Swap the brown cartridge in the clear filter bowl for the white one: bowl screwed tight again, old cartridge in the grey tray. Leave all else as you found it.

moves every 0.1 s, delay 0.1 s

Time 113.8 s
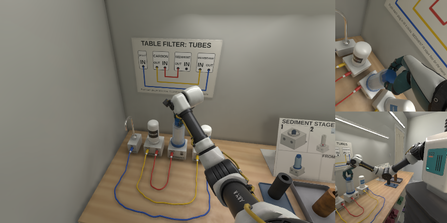C534 R515624413499600500487500599036t515522624i523573625m505572625r490541559l479540553e543610321 E464533

R499498498500559499500t503536487i498481495
R499498498500559499500t504534488i497482495m500482493r500501498
R499498498499556499500t504532489i497483495m499483494l500501499
R499498498499552499500t504530491i498484496m499484495
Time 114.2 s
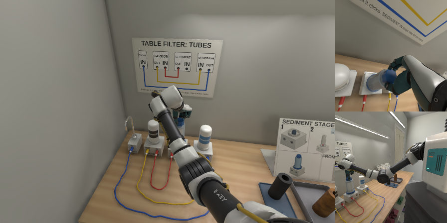C534 R515624413499600501563500578036t514521624i524572625m507572625r490542556l478541551e523609321 E464533

R499498498499547499500t504529491i498485496
R499498497499539499500m500485495
R499498497499532499500t505529491
R499498497499521500500t505531490i497484496m500483494
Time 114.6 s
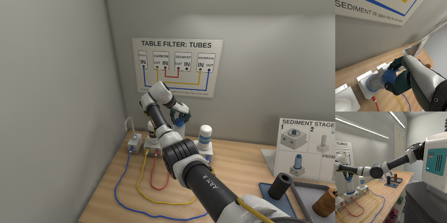C534 R516624413500600500597500524036t514521624i525572625m506573625r490543556l478542551e508590329 E464533

Rt505534489i497482496m499482494
Rt505535488i497482495m499482493
hold
hold
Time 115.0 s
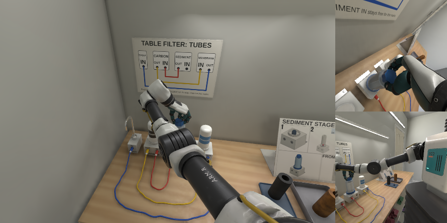C534 R515624413500600500599500516036t514521624i524572625m506572625r490543556l478542551e507586330 E464533

Rt503521495i499489498m500489497
Rt500504500i500498500m500498500
R499498497500495500500t500498500i500502500m500502500
R499498497500488500500t500496500i500504500m500504500
R499498497500478500500t500492499i500507499m500507499r500499502l500499501
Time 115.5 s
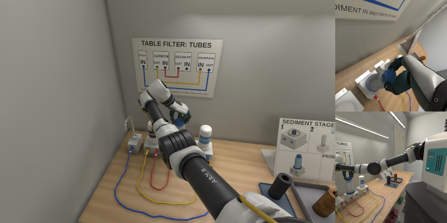C534 R515624413500600500598500520040t515520624i524575626m505575626r490543556l478542551e507587330 E464533

R500498498500470500500t500492500i500507500m501508500r500497503
R501499498500460500500t500495500i500504500m501505500r500498506l501498505
R502499499500452500500t500499500i499500500m501500500r500499504l501499504
R501498498500447500500t500501500m500498500r500500503l501498504
